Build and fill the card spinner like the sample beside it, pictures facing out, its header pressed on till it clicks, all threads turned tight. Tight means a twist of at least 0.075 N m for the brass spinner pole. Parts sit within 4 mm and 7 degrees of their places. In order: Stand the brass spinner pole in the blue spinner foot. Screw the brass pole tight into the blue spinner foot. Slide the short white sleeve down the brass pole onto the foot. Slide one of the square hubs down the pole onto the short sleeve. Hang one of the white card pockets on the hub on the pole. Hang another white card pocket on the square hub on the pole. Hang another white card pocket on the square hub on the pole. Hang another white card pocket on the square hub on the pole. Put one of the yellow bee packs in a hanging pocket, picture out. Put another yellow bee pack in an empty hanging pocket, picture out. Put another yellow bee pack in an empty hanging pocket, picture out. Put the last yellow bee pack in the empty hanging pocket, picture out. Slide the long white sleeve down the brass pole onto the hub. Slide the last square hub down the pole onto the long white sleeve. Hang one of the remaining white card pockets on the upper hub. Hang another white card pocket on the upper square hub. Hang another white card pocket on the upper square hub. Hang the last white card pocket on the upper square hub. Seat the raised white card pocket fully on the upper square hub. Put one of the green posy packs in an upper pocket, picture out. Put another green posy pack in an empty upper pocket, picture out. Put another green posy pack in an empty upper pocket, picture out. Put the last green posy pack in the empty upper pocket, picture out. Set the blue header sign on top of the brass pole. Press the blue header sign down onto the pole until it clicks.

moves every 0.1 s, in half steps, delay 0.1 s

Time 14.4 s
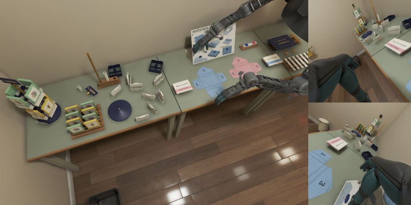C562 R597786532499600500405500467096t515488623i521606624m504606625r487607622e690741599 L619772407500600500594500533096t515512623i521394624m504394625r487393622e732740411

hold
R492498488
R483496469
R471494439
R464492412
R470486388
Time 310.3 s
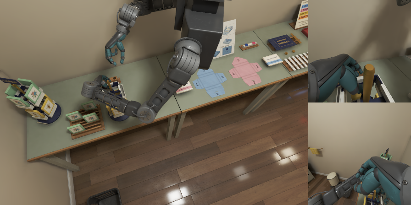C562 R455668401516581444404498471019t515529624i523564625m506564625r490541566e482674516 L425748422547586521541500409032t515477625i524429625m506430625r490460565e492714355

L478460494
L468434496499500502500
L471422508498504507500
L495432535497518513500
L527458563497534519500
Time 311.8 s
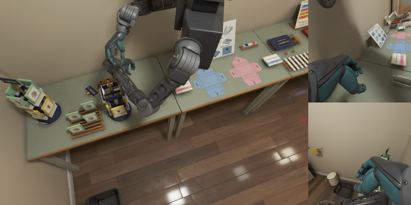C562 R455667401516581444404498471019t515529624i523564625m506564625r490541566e482674516 L462752452524597493460504408031t515477625i524430625m506430625r490460566e493720366

L614576506497548497500
L612578499495550497500
L609580489493552498500
L605582482493552498500
L597584474493548496500
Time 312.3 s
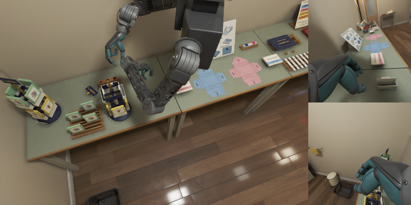C562 R455668401516581444404498471019t515529624i523564625m506564625r490541566e482674516 L490772453520596480425501434031t515477625i524430625m506430625r490460566e500724370

L585586469491542496500
L562582469493530498500
L542570472496518499500
L521550480
L511532487
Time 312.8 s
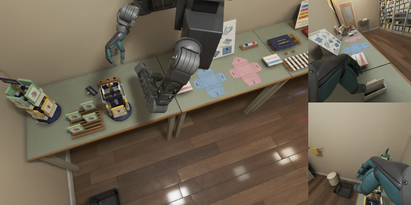C562 R455668401516581444404498471019t515529624i523564625m506564625r490541566e482674516 L509793445514594469408500461031t515477625i524430625m506430625r490460566e505727373

L502516493
L499508498
hold
hold
hold
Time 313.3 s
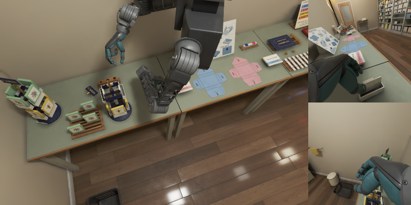C562 R455668401516581444404498471019t515529624i523564625m506564625r490541566e482674516 L511797444513594468408500461031t515477625i524430625m506430625r490460566e506727372

L504522493t500494500i500505500m500505500
L507544486498500501500
L509550481t500494500i500505500m500505500
L507540486500500500500t500495500i500505500m500505500
L504524491t500495500i500505500m500505500
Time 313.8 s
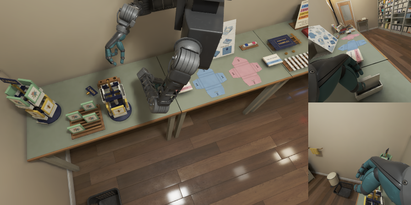C562 R455668401516581444404498471019t515529624i523564625m506564625r490541566e482674516 L512804441513594467408500461021t515471625i524435625m506435625r490460566e507728373

L501510498t500495500i500505500m500505500
Lt500495500i500505500m500505500
Lt500495500i500505500m500505500
Lt500495500i500505500m500505500
Lt500496498i500501499m500501499
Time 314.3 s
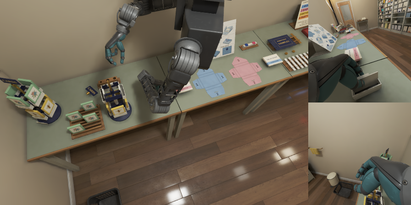C562 R455668401516581444404498471019t515529624i523564625m506564625r490541566e482674516 L512807440513594468408500461007t515465625i524442626m506442626r490460566e508728373

Lt501491496i499503498m500503497r500500499
Lt501485494i498506497m500505496r500500497
Lt501485495m500507497
Li499507498r500500497
L500496500r500500497
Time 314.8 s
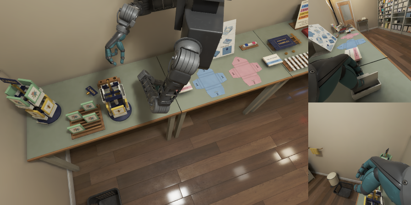C562 R455668401516581444404498471019t515529624i523564625m506564625r490541566e482674516 L512807440513594468408500461005t515463624i523443625m507443625r490460563e508728373

L499478498
L497454497500498500500r500499497
L491420488499492498500
L484396478499482496500r500499497
L470390456499464496500
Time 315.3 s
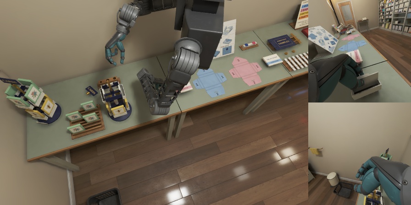C562 R455668401516581444404498471019t515529624i523564625m506564625r490541566e482674516 L512798440514594468409500459005t515463624i524443625m507443625r490459559e507727368

L454396438498446494500e519466395
L442408423498436492500t502486495r500499499
L432418417500434492500
L425426415500438494500
L420430412500440494500
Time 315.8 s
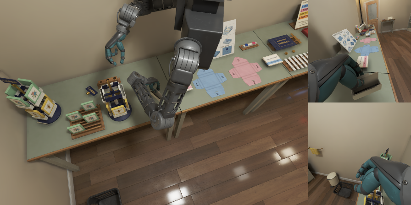C562 R455668401516581443404498471019t515529624i523564625m506564625r490541566e482674516 L501773424531593478435504424005t515463624i524443625m507443625r490458556e511717343

L415436415501444496500
L412438418499448498500
L407438424499452498500
L406438428499454498500
L402440436498456501500
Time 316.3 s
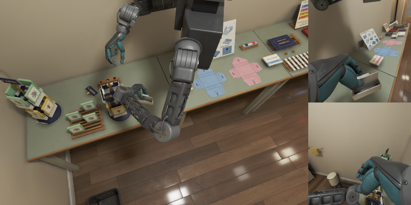C562 R455667401516581443404498471019t515529624i523564625m506564625r490541566e482674516 L479756404539592496478506403005t516463624i524443625m507443625r490458556e515699322

L400438444497458503500
L394438454495458504500
L391440463495458504500
L387448481495458504500
L389460497493462504500
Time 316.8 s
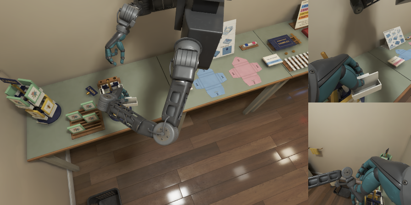C562 R455668401516581443404498471019t515529624i523564625m506564625r490541566e482674516 L453740390537593509516503401005t516463624i524443625m507443625r490458556e513689317

L409488516493478504500
L433512529495492504500
L462524529496500501500
L482520519
L496514507
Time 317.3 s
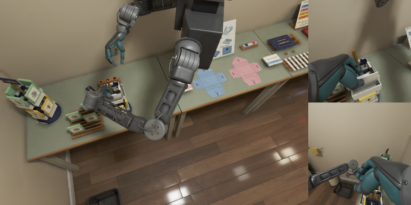C562 R455668401516581444404498471019t515529624i523564625m506564625r490541566e482674516 L433738393533594511533499406005t516463624i524443625m507443625r490458556e502695326

hold
hold
L500500500
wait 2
L496510509499498498500
L493520519499496496500
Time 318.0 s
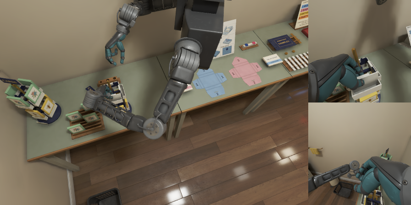C562 R455668401516581444404498471019t515529624i523564625m506564625r490541566e482674516 L432739394533594510533499406005t516463624i524443625m507443625r490458556e501696327

L494526516
L497528505
L499528498
L502526499
L502516499
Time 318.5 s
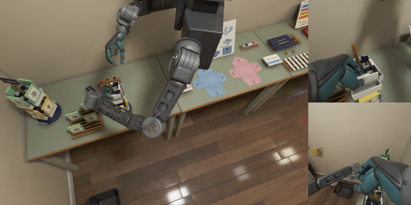C562 R455668401516581444404498471019t515529624i523564625m506564625r490541566e482674516 L431746397534593511534498406005t516463624i524443625m507443625r490458556e500699330

hold
hold
Lt502490497i499505498m499505498r500499499
Lt501497499i500502499m500502499r500499500
Lt500501500i500499500m500499500r500501500
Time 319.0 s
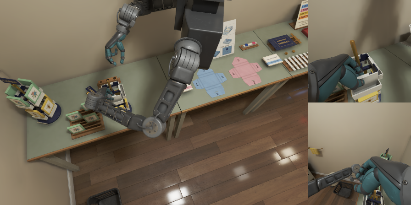C562 R455668401516581444404498471019t515529624i523564625m506564625r490541566e482674516 L431748397534593511534498406005t516463624i524443625m507443625r490457556e501700330

Lt500503500i500497500m500497500r500501501
Lt500504500i500495500m500495500
Lt500513500i500487500m500487500r500501504
Lt500511500i500489500m500490500r500501505
Lt499507500r500502506
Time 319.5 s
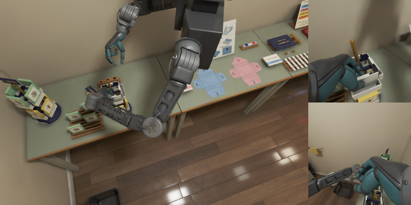C562 R455668401516581444404498471019t515529624i523564625m506564625r490541566e482674516 L431748397534593511534498406018t516470625i524437625m507436625r490458558e501700330

Lr500501505
Lr500500504
L499496498i499500500
L493480498
L486464495502498499500
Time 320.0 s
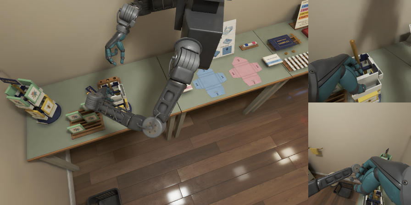C562 R455668401516581444404498471019t515529624i523564625m506564625r490541566e482674516 L431748397534593511534498406032t515477625i524429625m507430625r490460565e501700330

L479452493502492499500
L479452491504482501500
L480460489506466500500
L486472487508450500500
L488480487510438499500
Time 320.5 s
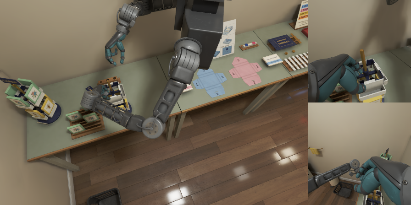C562 R455667401516581444404498471019t515529624i523564625m506564625r490541566e482674516 L427737395532593518546501411032t515477625i523429625m507430625r490459566e501697327

L489484489510434499500
L489486491508432500500
L490488492508432498500
L493488496508434498500
L492490500509434495500
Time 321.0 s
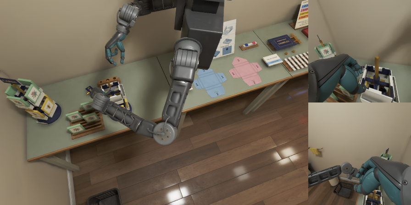C562 R455667401516581443404498471019t515529624i523564625m506564625r490541566e482674516 L423733393516591539587506450032t515477625i523429625m507430625r490459566e514689317

L493494504509434494500
L494498508511434493500
L495504512511436493500
L494510516511442493500
L491520521509452495500
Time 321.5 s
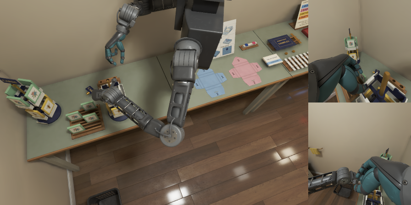C562 R455668401516581444404498471019t515529624i523564625m506564625r490541566e482674516 L421731394495587550600503505032t515477625i523429625m507430625r490459566e522693317

L492528525507464496500
L494528522504480499500
L496520516502492499500
L498512507
L499506502
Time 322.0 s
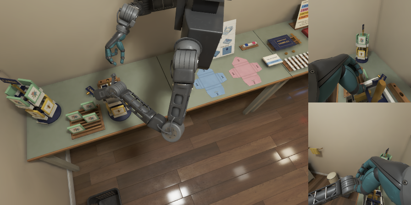C562 R455667401516581444404498471019t515529624i523564625m506564625r490541566e482674516 L419737400484584552595499532032t515477625i523429625m507430625r490459566e523708328

hold
hold
hold
L499522511500498500500t500494500i500504500m500505500
L496542522502498501500
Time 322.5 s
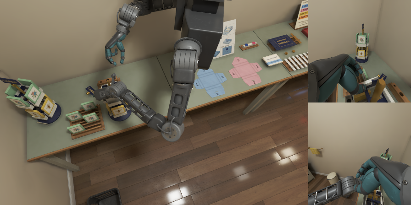C562 R455667401516581444404498471019t515529624i523564625m506564625r490541566e482674516 L418738400483584552595499532032t515477625i523430625m507430625r490459566e523709329

L495548528t500495500i500504500m500505500
L494538522t500495500i500504500m500505500
L495522512t500496500i500504500m500505500
Lt500496500i500504500m500505500
L500500500t500495500i500504500m500505500
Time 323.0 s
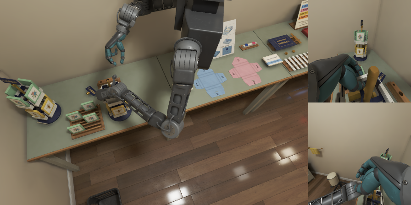C562 R455668401516581444404498471019t515529624i523564625m506564625r490541566e482674516 L417747405483583553595499532015t515468625i523437625m507439625r490459566e524714334

Lt500495500i500504500m500505500
Lt500495500i500504500m500505500
Lt500500499i500505500m499500500
Lt500500499i500505500
Li500505500
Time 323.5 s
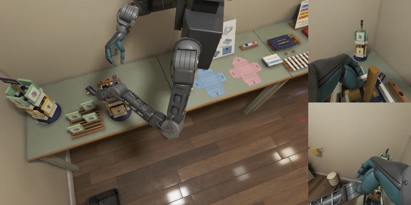C562 R455667401516581444404498471019t515529624i523564625m506564625r490541566e482674516 L417747405483583553595499532008t515466625i524443626m506442626r490459566e524714335

Lt501493498i500501499m500504498
Lt501487496i499503498m500507497r500500498
Lt502483495i499505497m500508497r500500497
L499498498498500499500
L499496498494498500500r500500497
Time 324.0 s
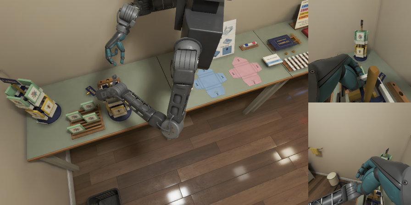C562 R455668401516581444404498471019t515529624i523564625m506564625r490541566e482674516 L417747405483583553595499532005t515464624i524443625m506443625r490459563e524714335

L498494499491498498500r500500497
L500496500491500498500i498506498
L498496501491500498500r500499497
L500496500491500498500
L500496500491500498500
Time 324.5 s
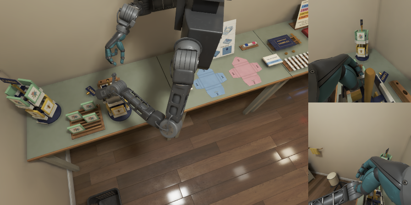C562 R455668401516581444404498471019t515529624i523564625m506564625r490541566e482674516 L417746405484587546594500533005t516463624i523443625m506443625r490459559e521714335

L499496498491500498500t501486495m499508496r500499498
L499496498493500498500
L498496501496500499500
L498498501496500499500
hold
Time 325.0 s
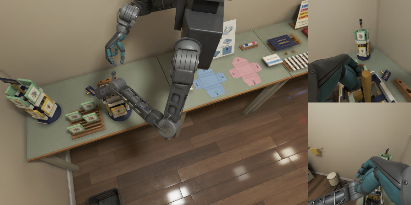C562 R455668401516581444404498471019t515529624i523564625m506564625r490541566e482674516 L417745404485590541594501533005t515463624i523443625m506444625r490458557e519714336

hold
hold
L500488500498500501500
L500478500
L501476498
L501484498498500501500
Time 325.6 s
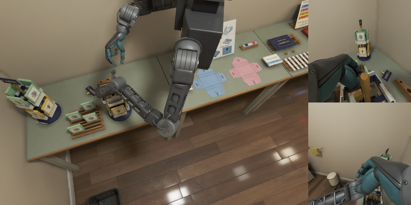C562 R455668401516581444404498471019t515529624i523564625m506564625r490541566e482674516 L417743404485591539594501533005t515463624i523443625m506444625r490458557e518714336

L501490498
hold
hold
hold
L502500499501500502500t500487496r500499499
L502500501499498504500
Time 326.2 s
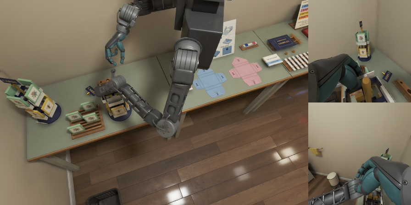C562 R455668401516581444404498471019t515529624i523564625m506564625r490541566e482674516 L417741404485591539594502533005t516463624i523443625m506444625r490458557e518713335

L504502501500498506500
L505504503500500506500
L504508499499500504500
L502512499499500502500
L500516500
